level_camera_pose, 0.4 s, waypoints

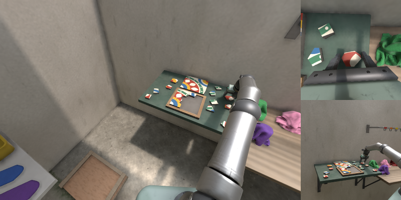R 610 637 696, 14 91 38, 94 0 -35, 69. Camera 664, 0 70 72, 100 0 0
R653659424514591538594500465069

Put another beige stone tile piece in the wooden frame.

R653658424514591538594500465058
